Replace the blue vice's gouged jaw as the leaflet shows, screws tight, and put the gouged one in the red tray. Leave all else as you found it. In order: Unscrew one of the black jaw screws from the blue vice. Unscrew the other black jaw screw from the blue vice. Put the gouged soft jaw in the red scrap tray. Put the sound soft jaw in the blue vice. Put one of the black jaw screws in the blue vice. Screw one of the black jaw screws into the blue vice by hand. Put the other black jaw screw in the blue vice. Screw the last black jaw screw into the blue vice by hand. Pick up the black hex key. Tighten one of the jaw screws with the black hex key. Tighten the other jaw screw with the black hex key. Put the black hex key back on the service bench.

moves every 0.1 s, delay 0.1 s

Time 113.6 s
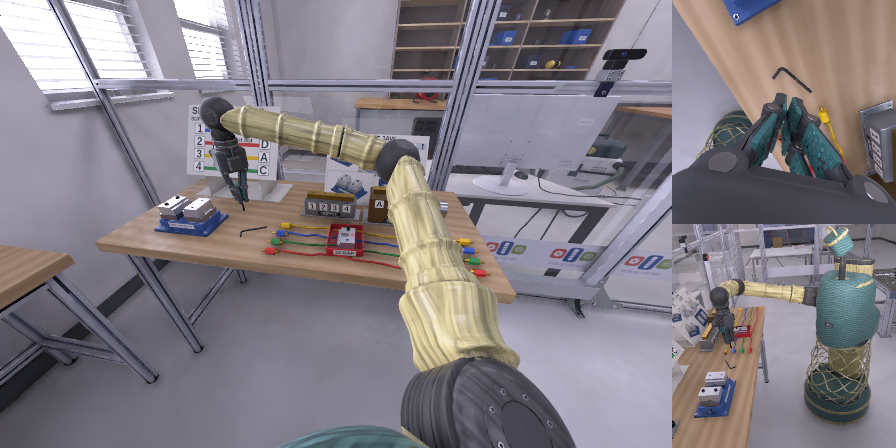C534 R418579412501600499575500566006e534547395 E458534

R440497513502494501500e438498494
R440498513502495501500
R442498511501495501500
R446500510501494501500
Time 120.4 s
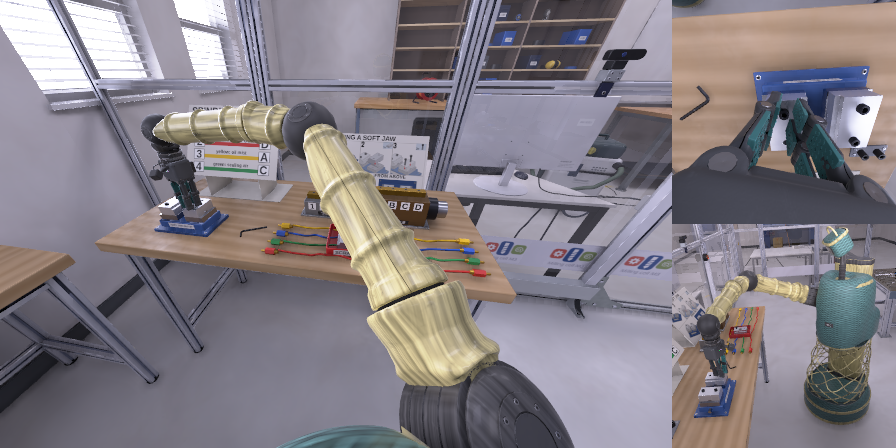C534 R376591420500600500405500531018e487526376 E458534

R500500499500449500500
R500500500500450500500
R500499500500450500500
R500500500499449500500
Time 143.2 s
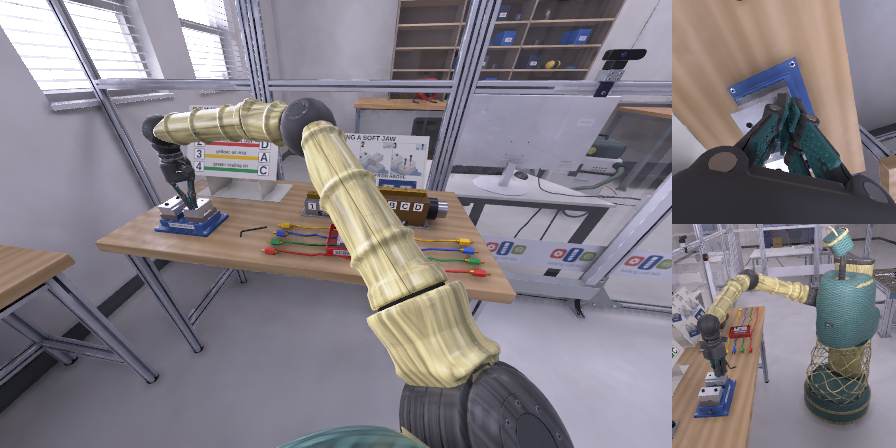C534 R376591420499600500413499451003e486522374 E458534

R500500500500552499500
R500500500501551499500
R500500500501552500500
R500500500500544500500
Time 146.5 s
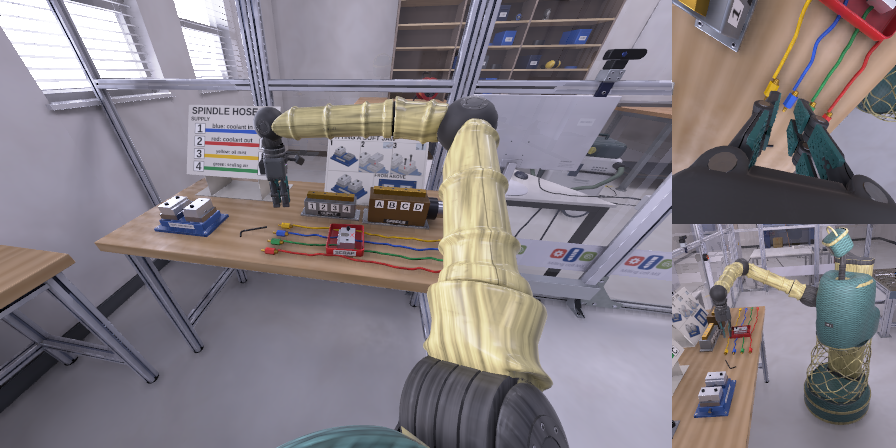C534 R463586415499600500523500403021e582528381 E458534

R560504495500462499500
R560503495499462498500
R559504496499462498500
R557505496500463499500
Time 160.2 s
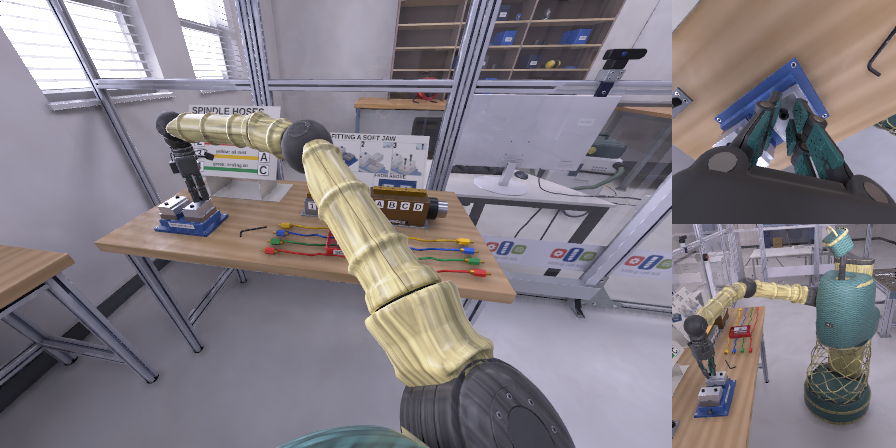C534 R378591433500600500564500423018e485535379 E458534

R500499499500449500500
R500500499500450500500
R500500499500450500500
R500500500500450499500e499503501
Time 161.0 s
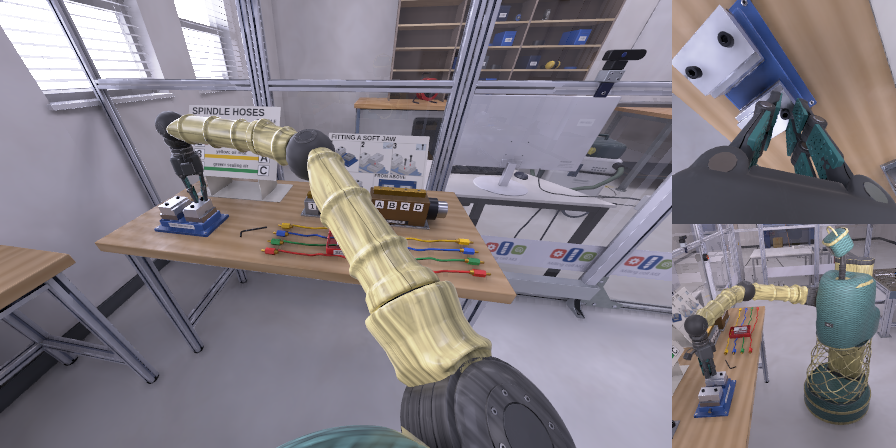C534 R378590433500600501581500559018e487541382 E458534

R500499499500530500500
R500499499500545500500e498491496
R500499499500550500500
R500499499500551500500
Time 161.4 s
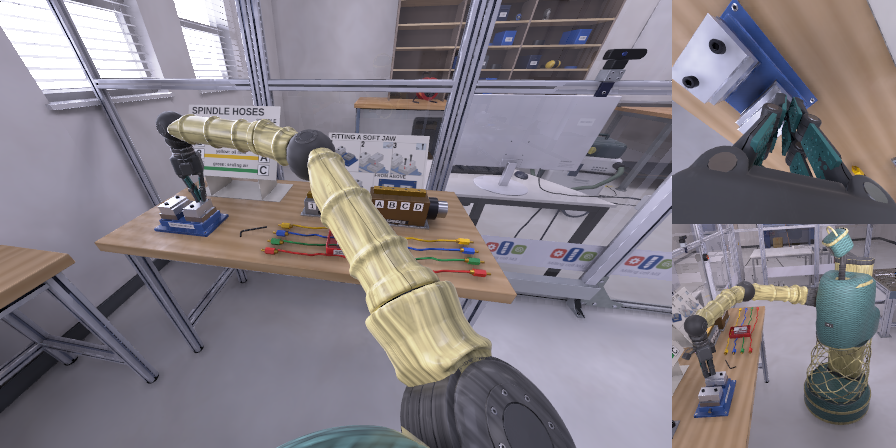C534 R378591433500600500598500519007e486538381 E458534

R500499499500551500500
R500499499500550500500
R500499499500550500500
R500499499500550500500
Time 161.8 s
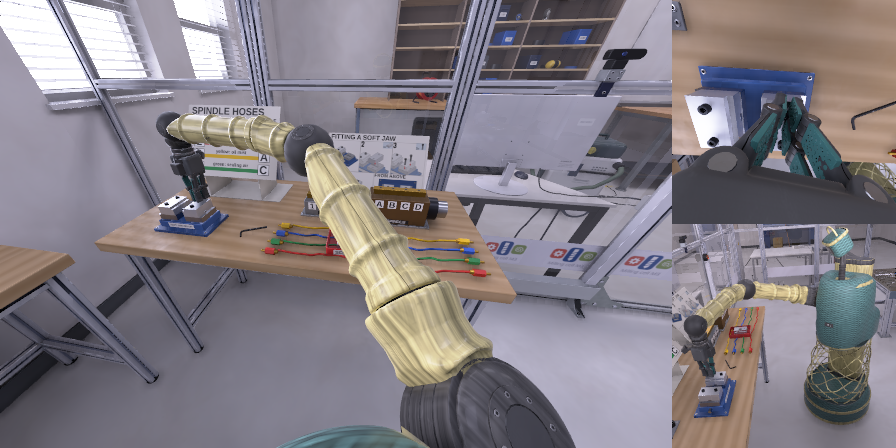C534 R378591433500600500583500444007e485536380 E458534

R500499499500551500500
R500499499500551500500e497491495
R500499499500550500500
R500499499500550500500
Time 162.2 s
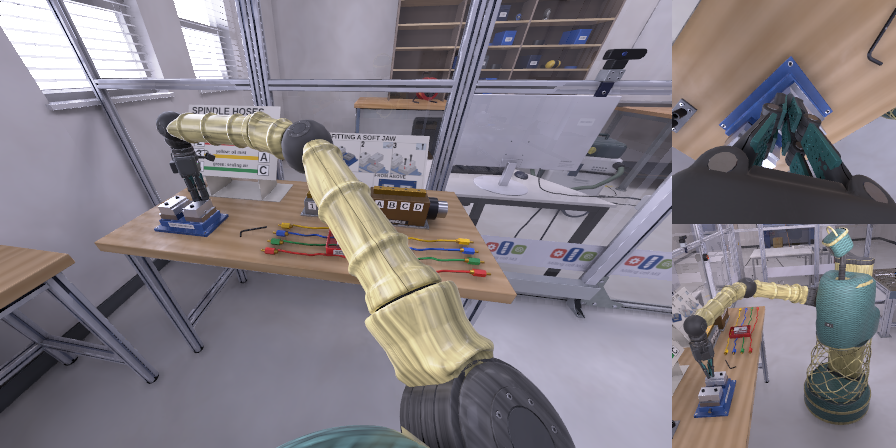C534 R378591433500600500520500402007e485532378 E458534

R500499499500550500500
R500499499500550500500
R500499499500550500500
R500499499500550500500
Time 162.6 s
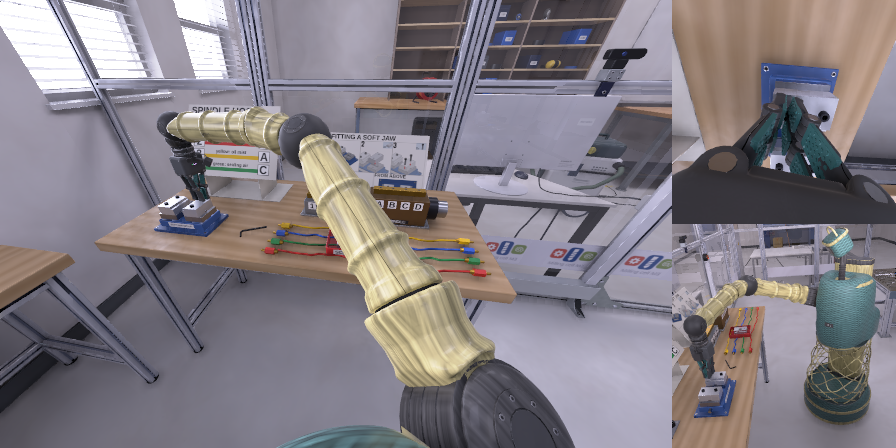C534 R378591433500600499446499416007e484530376 E458534

R500499499500550499500
R500499499500552499500e495490492
R500499499500553500500
R500499499500552500500
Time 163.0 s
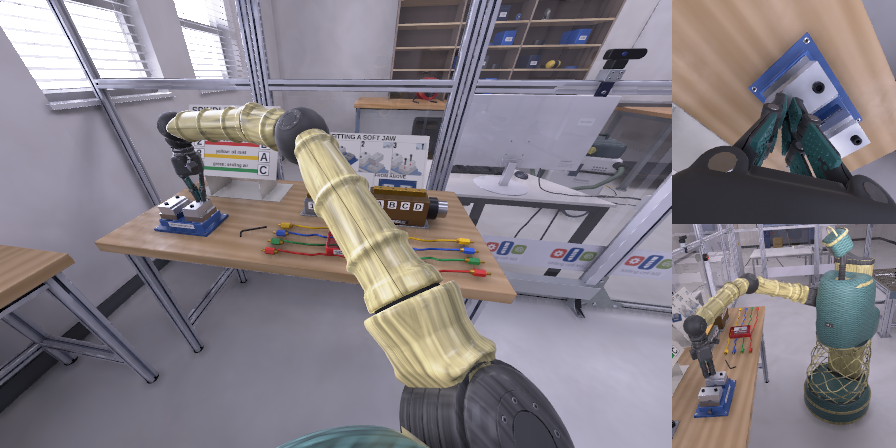C534 R378591433499600499402499480007e483526374 E458534

R500499499500552500500
R500499499500552500500
R500499499500553499500
R500499499500553499500e492490490
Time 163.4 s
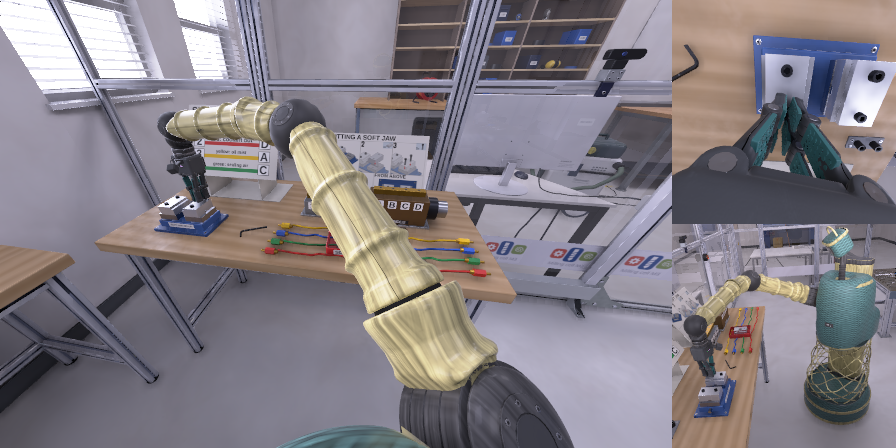C534 R378591433499600500418499557007e481523371 E458534

R500499499500553500500
R500499500501551500500
R500499500500548499500
R500499500500539500500
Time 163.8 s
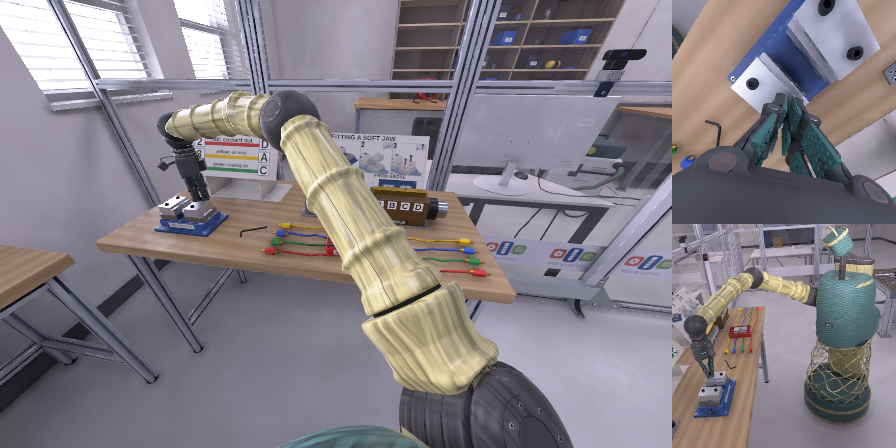C534 R378591433499600500483500599007e478519367 E458534

R500499500501521500500
hold
R500499500500501500500
hold
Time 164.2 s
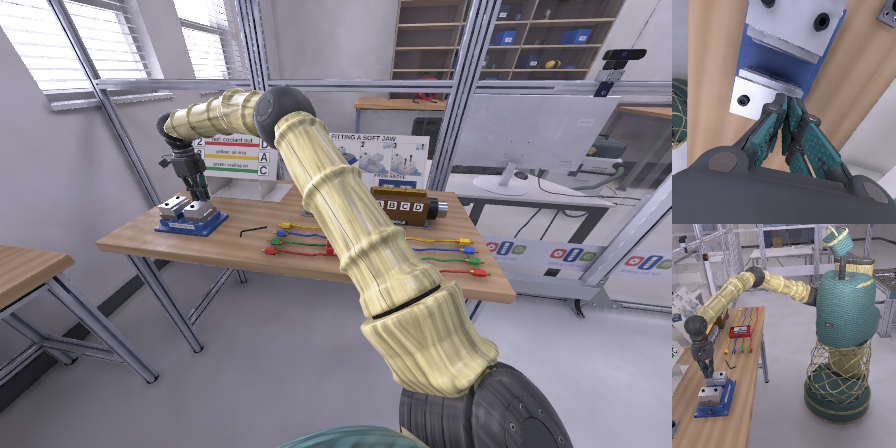C534 R378591433500600500511500599007e477518366 E458534

R500499500500494500511
R500499499500477500500
R500499499500462500500
R500500499500453500500e504506506
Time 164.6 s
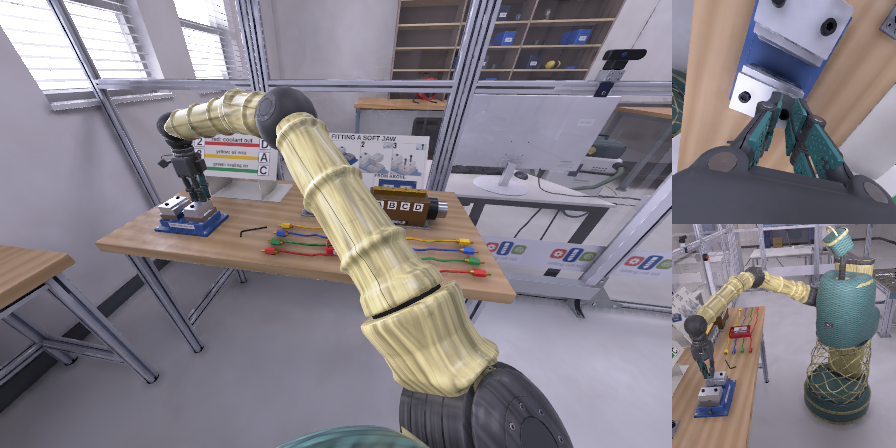C534 R378591433499600500487500599018e479519368 E458534

R500500500500449500500
R500500499500447500500
R500500499500447500500
R500500500500448500500
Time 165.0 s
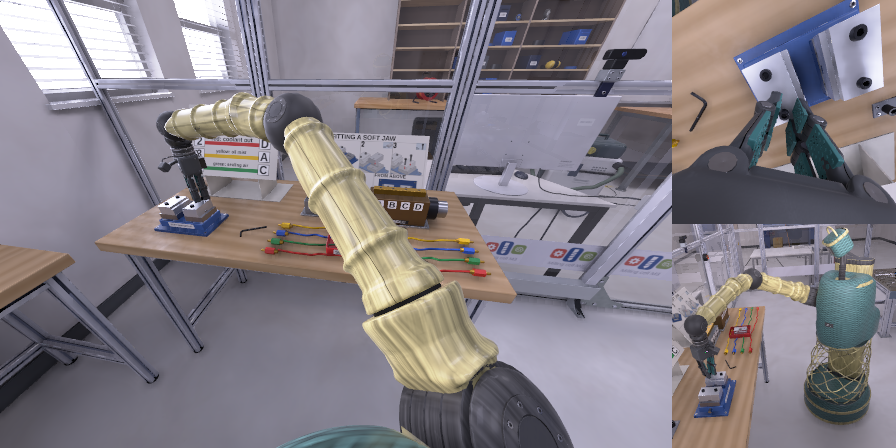C534 R378591433499600500421500561018e481523371 E458534

R499500500500447500500
R500500499500447500500
R500499500500448500500e503506505
R500499500500448500500
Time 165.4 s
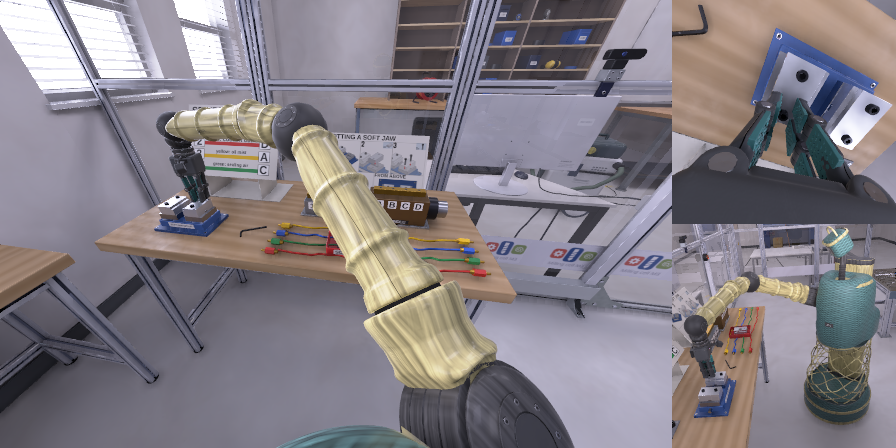C534 R378591433499600500401499484018e483526374 E458534

R499500499500449500500
R500501500500450500500
R500500500500450500500
R500499499500449500500
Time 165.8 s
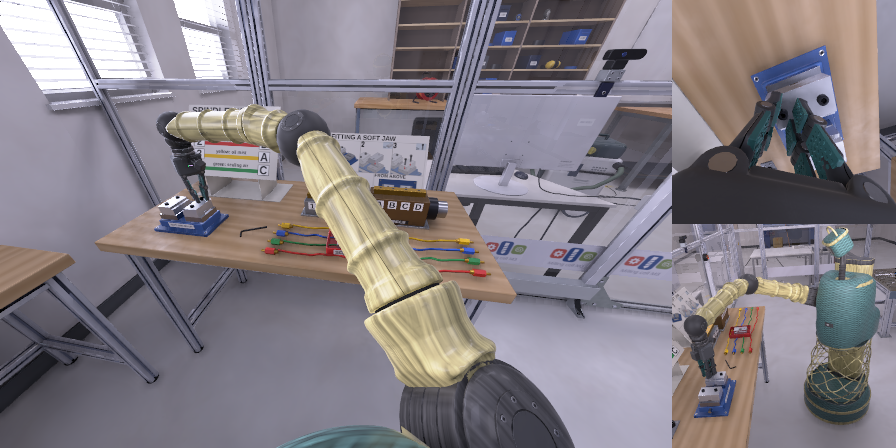C534 R378591433500600500441500419018e484530377 E458534

R500500499500449499500
R500500500500450500500
R500499500500450500500
R500499499500450500500e500504502
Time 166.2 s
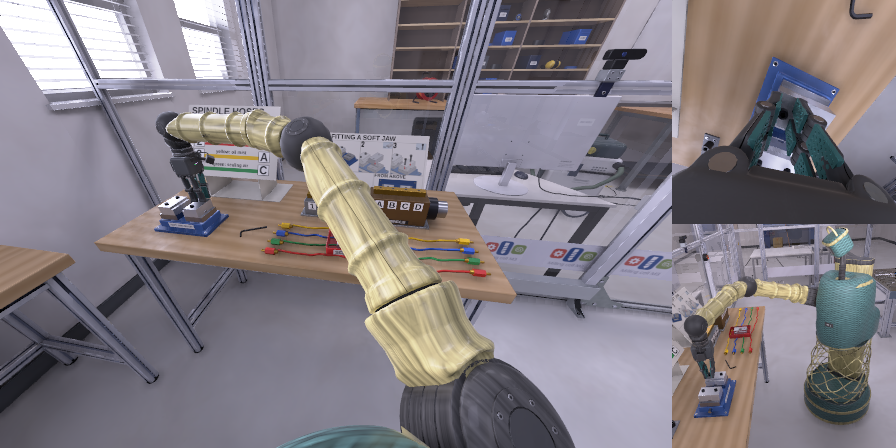C534 R378591433500600500515500401018e485534379 E458534

R500500499500450500500
R500500500500450500500
R500500500500449499500
R500500500500450499500
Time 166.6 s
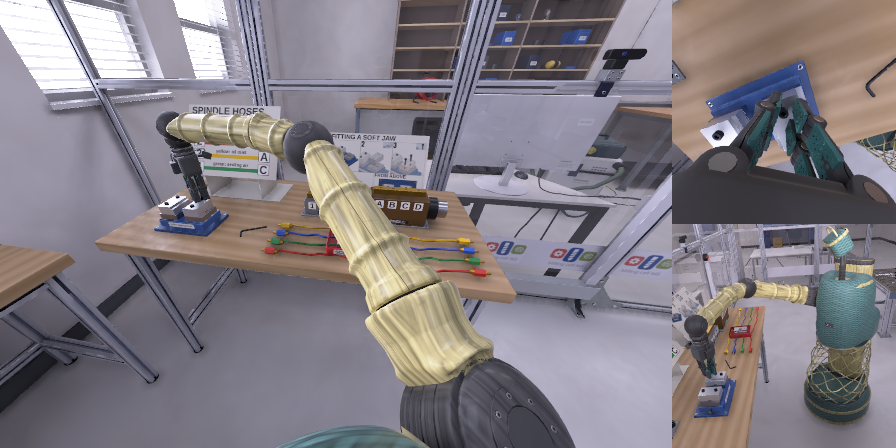C534 R378590433500600500580500440018e486536380 E458534

R499499499500450500500
R500499499499450500500
R500500500500450500500
R499500500500450500500
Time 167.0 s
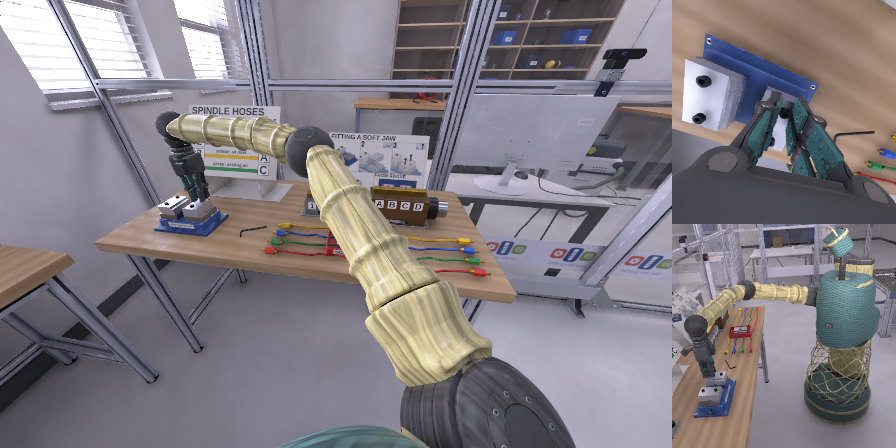C534 R378590433500600500599500514018e486539381 E458534

R500499499500454500500
R500500499500470500482
R500500500500504500500
R500500500500534500500
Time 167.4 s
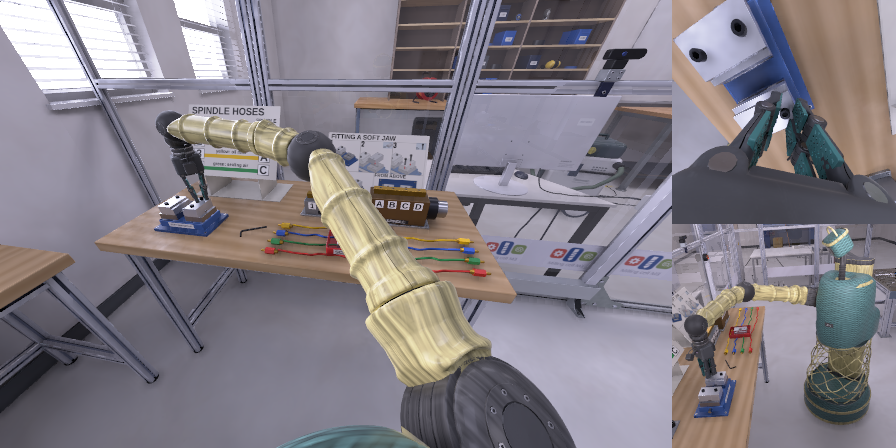C534 R378590433500600500579500561010e487540382 E458534

R500500499500547500500e497491497
R500500499500550500500
R500500499500550500500
R500500499500550500500
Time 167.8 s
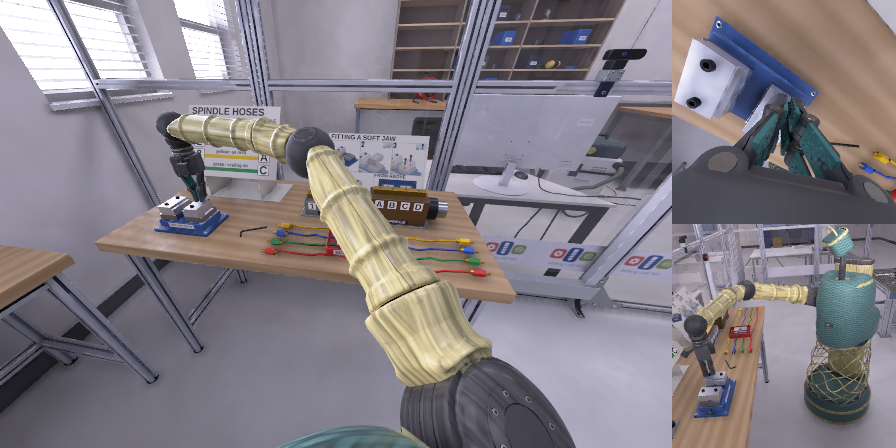C534 R378590433500600500600500495004e486537381 E458534

R500500499500550500500
R500500499500551500500
R500500499500550500500
R500500499500550500500
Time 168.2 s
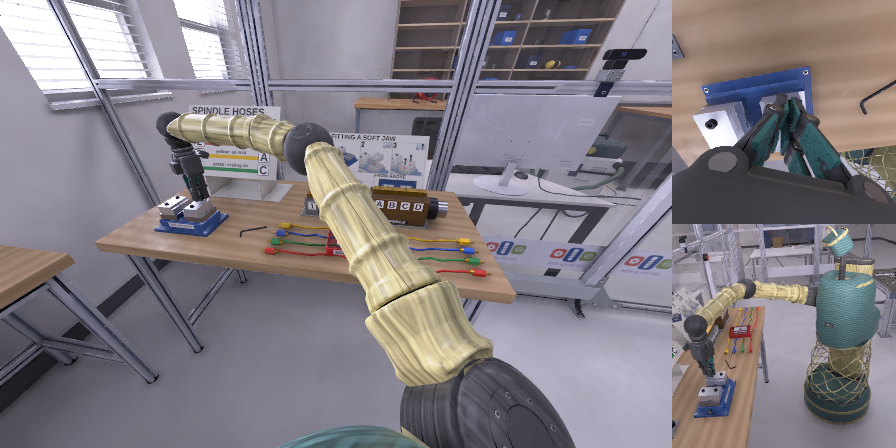C534 R378590433500600500568500427004e485535379 E458534

R500500499500551500500
R500500499500550500500e497491495
R500500499500550500500
R500500499500550500500
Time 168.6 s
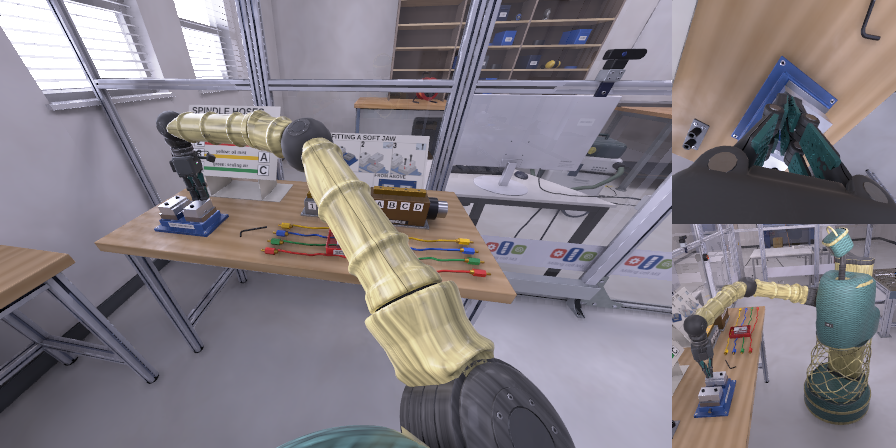C534 R378590433500600500497500400004e484531377 E458534

R500500499500550500500
R500500499500550500500
R500500499500551500500
R500500499500551500500
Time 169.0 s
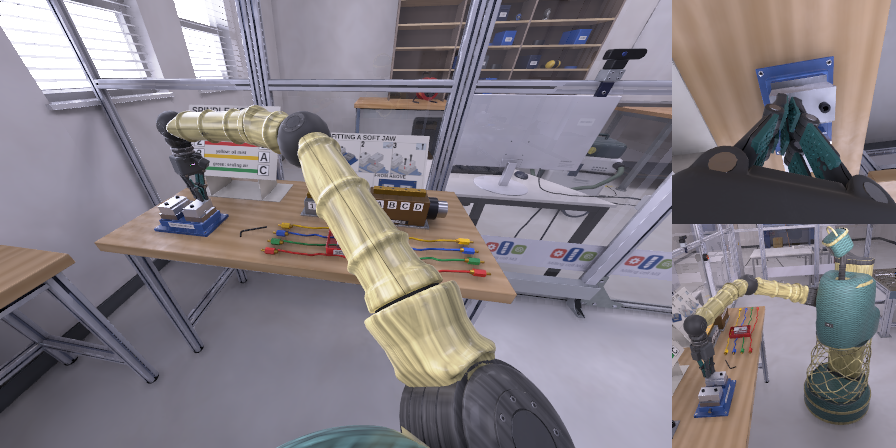C534 R378590433500600500428500431004e484529376 E458534

R500500499500551500500e496490493
R500500499500552500500
R500500499500553500500
R500500499500553500500
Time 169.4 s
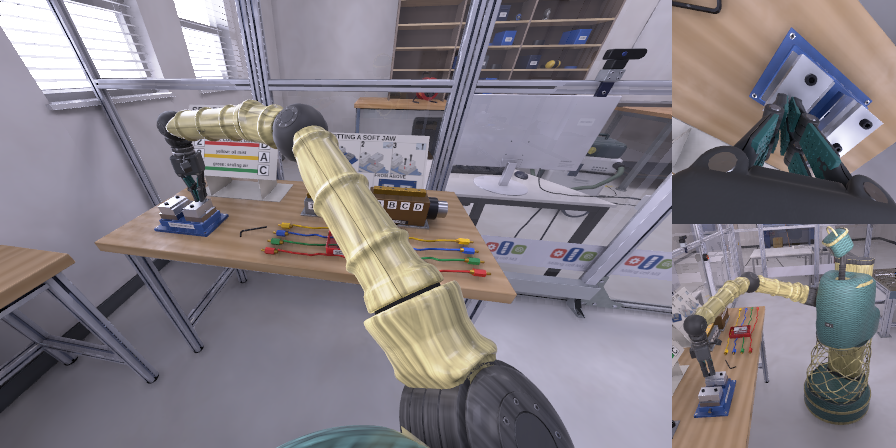C534 R378590433499600500400499504004e482525373 E458534

R500500499500552500500
R500500499500552499500
R500500499500552499500
R500500499500553500500e493490490
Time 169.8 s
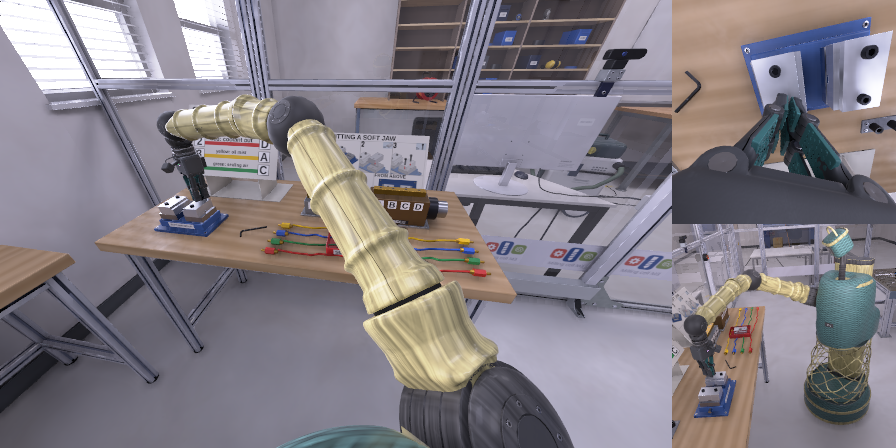C534 R378590433499600500434500575004e480521370 E458534

R500500499500551500500
R500500499500547500500
R500500499500527499512
R500500499500491499500
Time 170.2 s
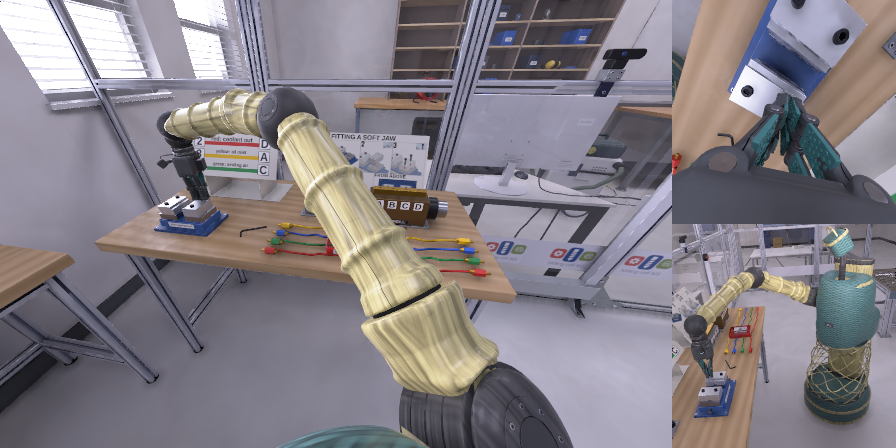C534 R378590433499600500500500600004e477518366 E458534

R500501500500464500500
R500500500500452500500
R500499500500448500500
R499499499500447500500
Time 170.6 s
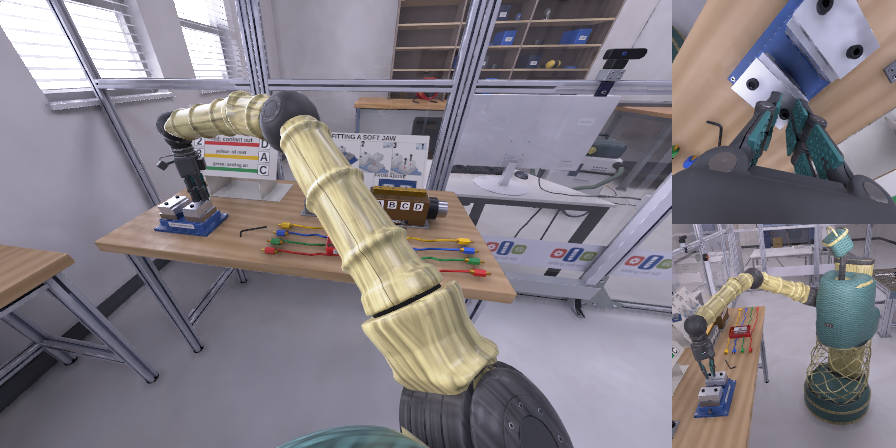C534 R378591433500600500448500585018e480521370 E458534

R500500499500447500500e505506507
R500500500500447500500
R500500500499448500500
R500500500499448500500
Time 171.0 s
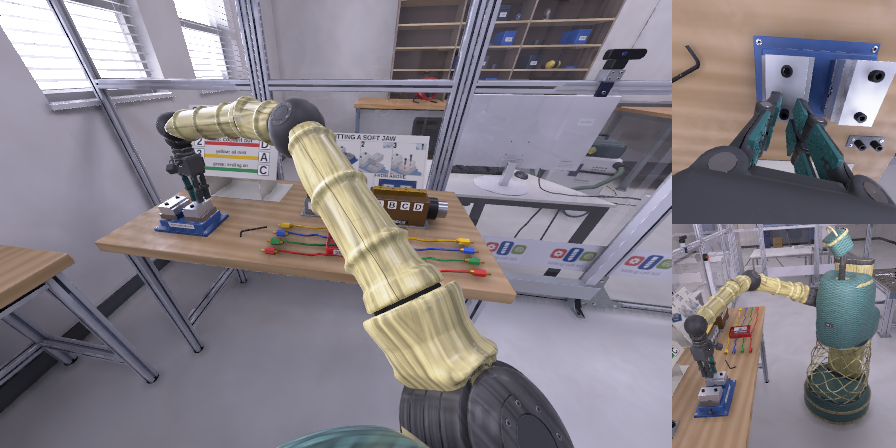C534 R378591433500600500402500521018e482525373 E458534

R500500500500447500500
R500499499500448500500
R500500499500449500500e503505504
R500500500500450500500
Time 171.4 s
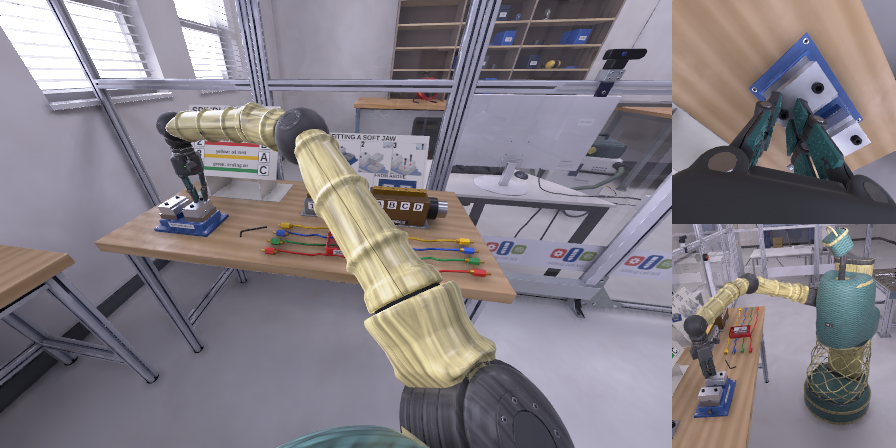C534 R378591433500600500417500444018e483529376 E458534

R500499500500450500500
R500500500499450500500
R500500500499450500500
R500500499500450500500
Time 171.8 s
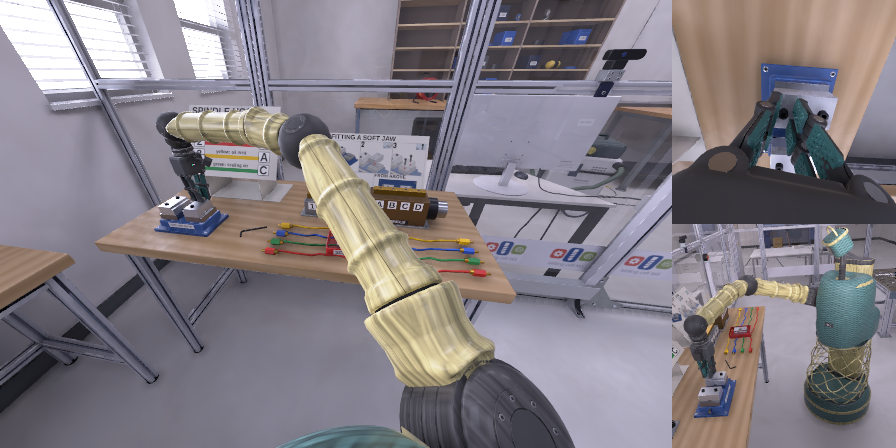C534 R378591433500600499481499402018e484532378 E458534

R500499499500450500500
R499500499500450500500
R499500500500449500500
R500499500500450500500
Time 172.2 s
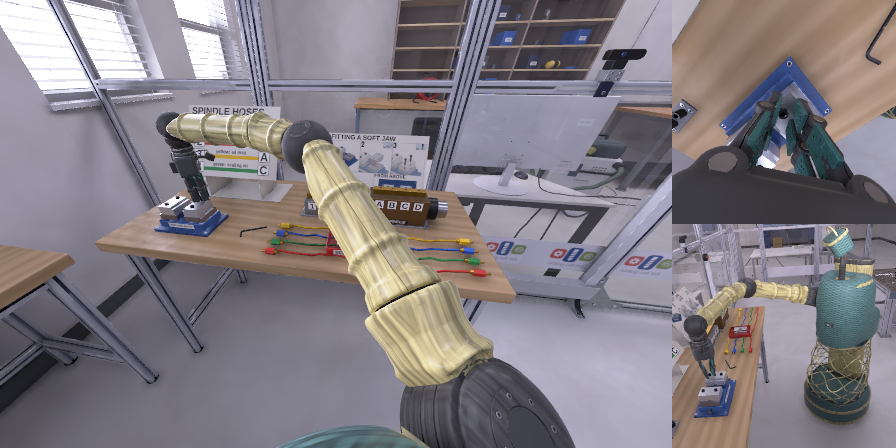C534 R378591433500600500555500416018e485535379 E458534

R500499499500450500500e501503502
R500500499500450500500
R500500499500449500500
R500500500500450500500
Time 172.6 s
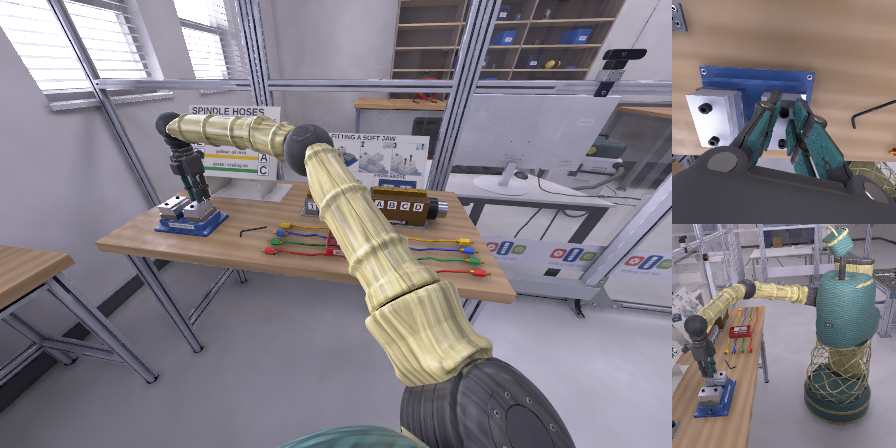C534 R378590433500600500598500479018e486537381 E458534

R500500500500450500500
R499499499500452499500
R500499499500454499500
R500500499500466500500
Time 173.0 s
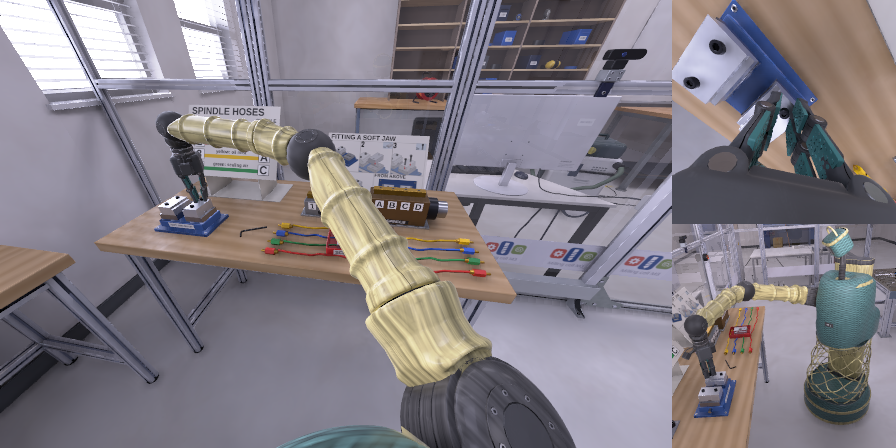C534 R378590433500600500586499552018e486540382 E458534

R500500500500484500500
hold
hold
hold
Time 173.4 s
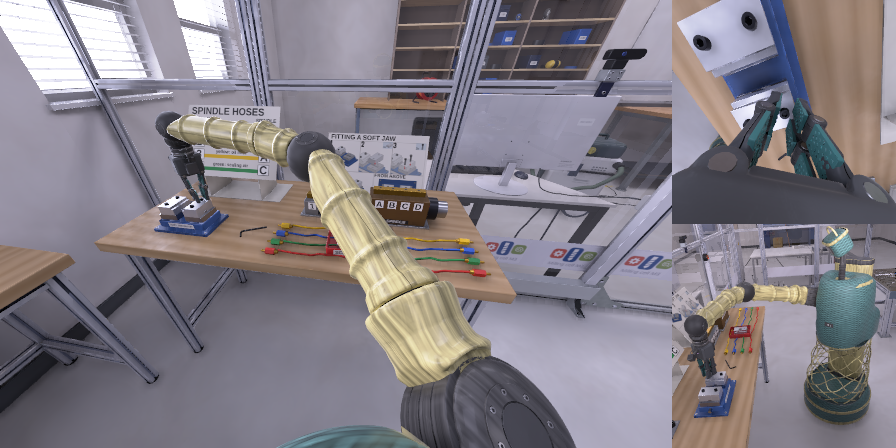C534 R378591433500600500572499570018e486541382 E458534

R500500500500519500482
R500500500500538500500
R500499499500546500500
R500499499500549500500e499492496
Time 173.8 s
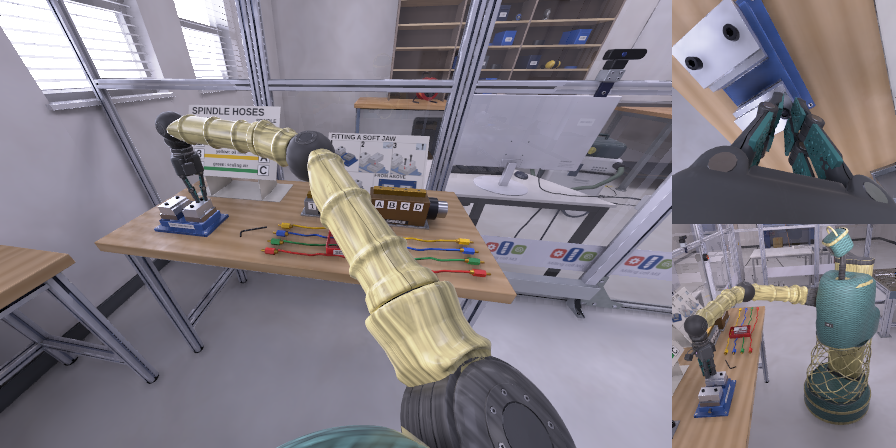C534 R378591433500600500592500538005e486539381 E458534

R500500499500550500500
R500500499500550500500
R500500499500550500500
R500499499500550500500
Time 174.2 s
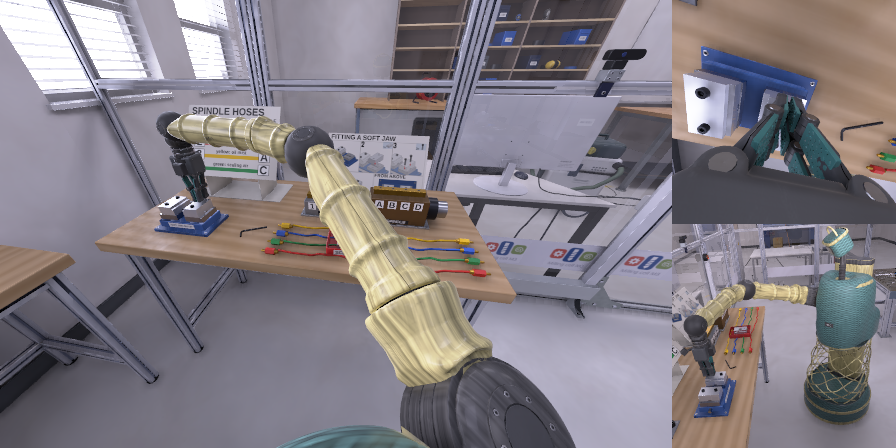C534 R378591433500600500593500463004e486536380 E458534

R500500499500550500500
R500500499500550500500
R500500499500551500500
R500500499500551500500e497490495
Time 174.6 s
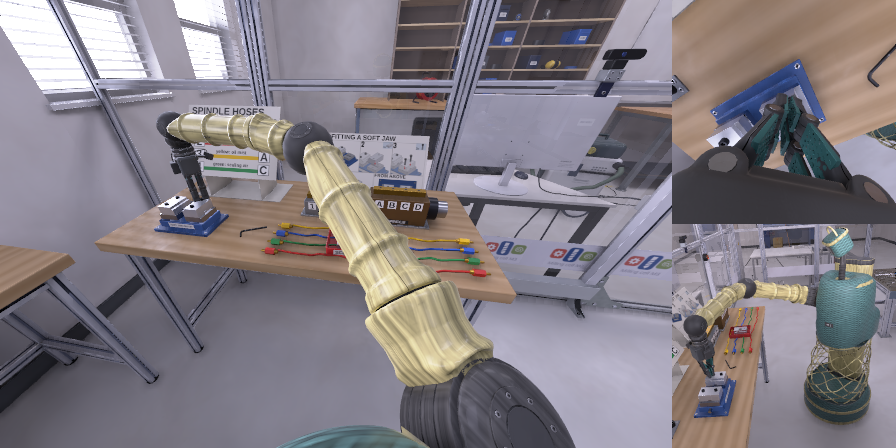C534 R378591433500600500540500409004e485534379 E458534

R500500499500550500500
R500500499500550499500
R500500499500550499500
R500500499500550500500
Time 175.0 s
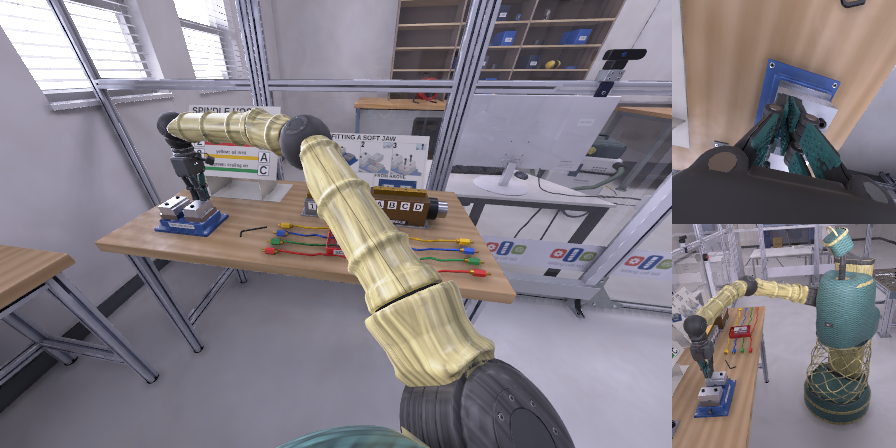C534 R378591433500600499465499407004e484530377 E458534

R500500499500551500500
R500500499500551500500
R500500499500551500500
R500500499500552499500
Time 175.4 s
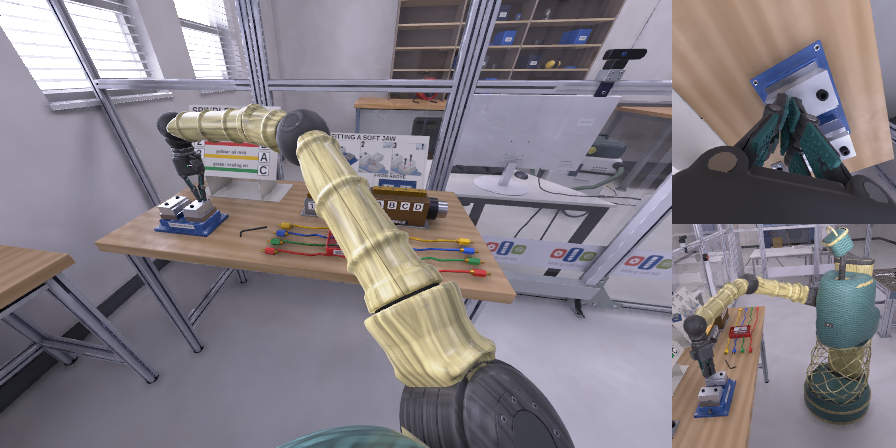C534 R378591433499600499409499459004e483527375 E458534

R500500499500553499500e494489491
R500500499500553500500
R500500499500552500500
R500500499500552499500
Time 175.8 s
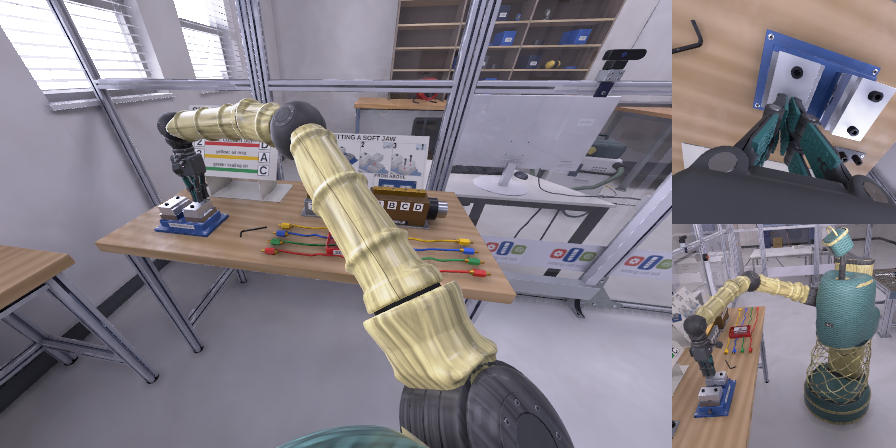C534 R378591433499600500407499537004e481523372 E458534

R500500499500552499500
R500500499500553500500
R500500499500552500500
R500499499500549499500
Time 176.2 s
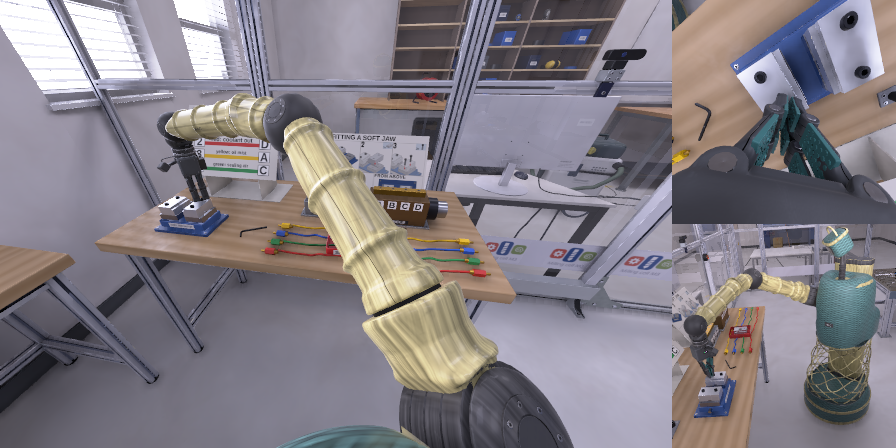C534 R378591433499600500463500593004e479520369 E458534

R500499499500536499512
R500499499500502500500e498498497
R500500499500470500500
R500500500500454500500
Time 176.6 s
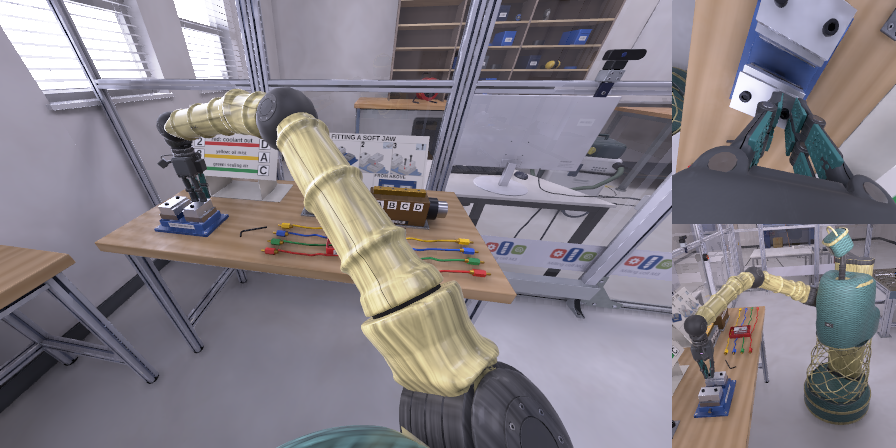C534 R378591433499600500489500599018e478519368 E458534

R500500501500449500500
R500500500500448500500
R500499499500447500500
R500499500500447500500
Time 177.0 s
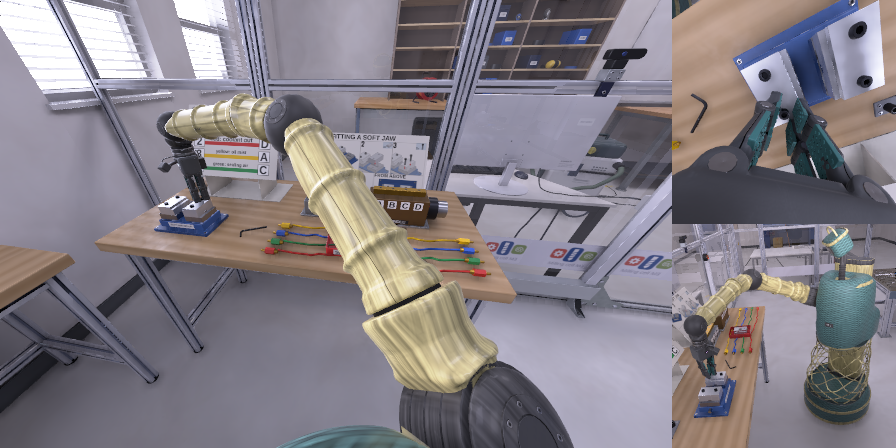C534 R378591433500600500422500562018e481523372 E458534

R500500500500448500500
R500501499500448500500e503506505
R500499500500448500500
R500499500500448500500
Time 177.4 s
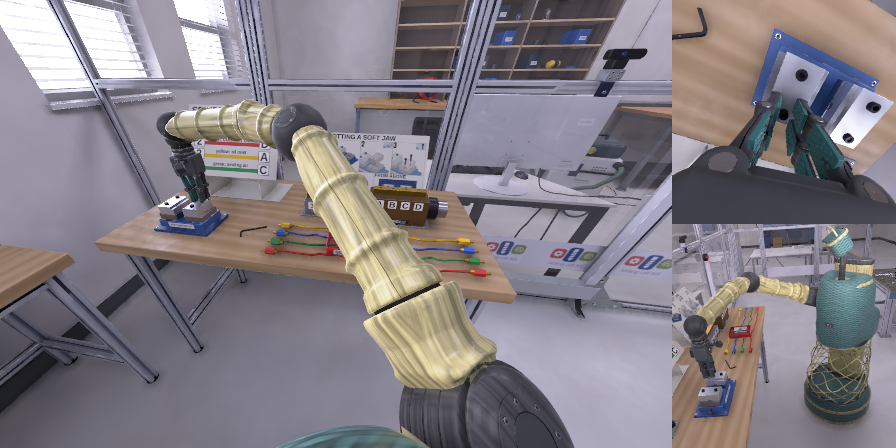C534 R378591433500600499401500486018e482527374 E458534

R500500500500449500500
R500500499500449500500
R500499499500449500500
R500500499500450500500
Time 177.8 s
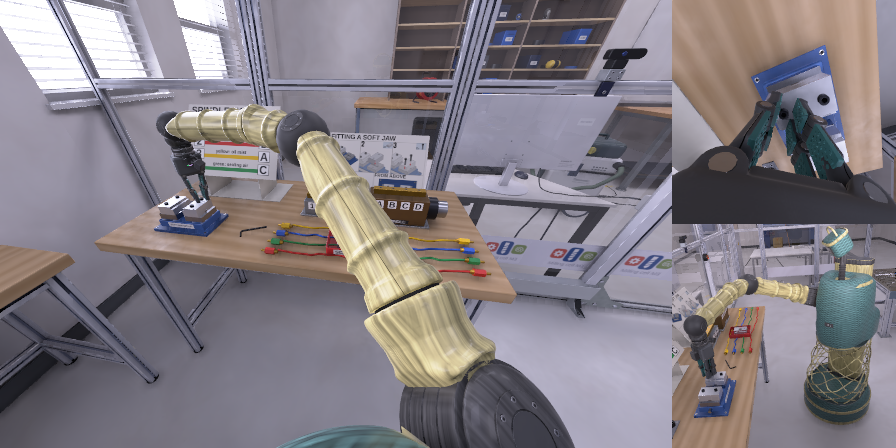C534 R378590433500600500440500420018e484530377 E458534

R500501500500450500500
R500500500500450500500
R499499499500450500500e500504502
R499499499499450500500
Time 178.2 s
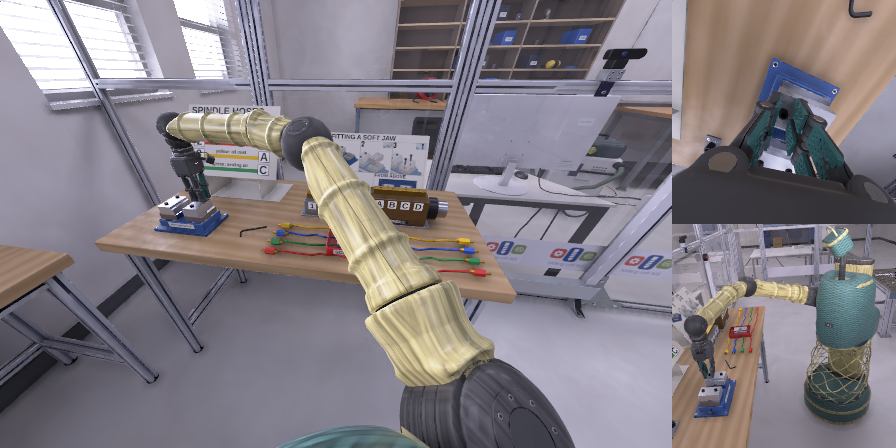C534 R378590433500600500514500401018e485533378 E458534

R500499500500450500500
R501501500500449500500
R500500500500450500500
R499499499500450500500
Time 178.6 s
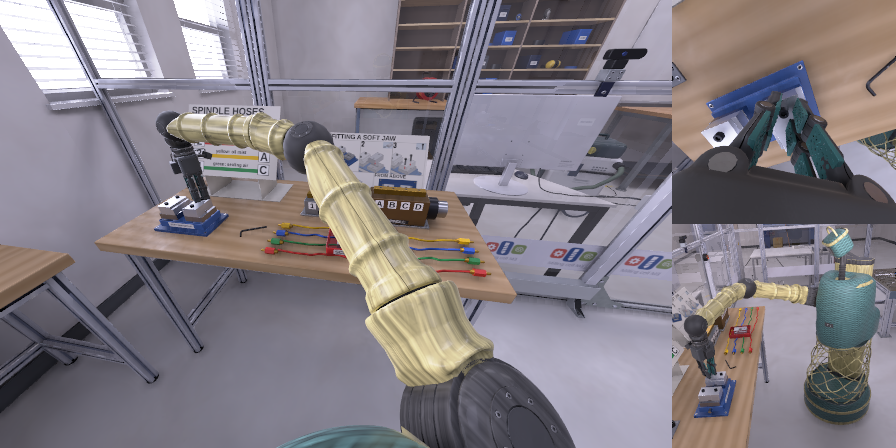C534 R378590433500600500579500439018e486536380 E458534

R500499499500449499500
R500500500500450499500
R499500500500450500500
R500500499500450500500
